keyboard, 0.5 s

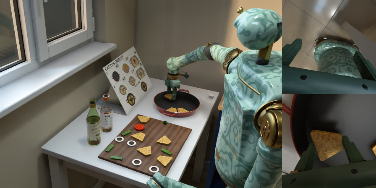R 221 861 1648, 1 100 1, 37 0 -93, 55. L 93 953 764, 0 100 0, 4 0 100, 110. Base. Camera 1662, 2 46 89, 100 -4 0

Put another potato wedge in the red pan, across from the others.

R> f21 j1 z15
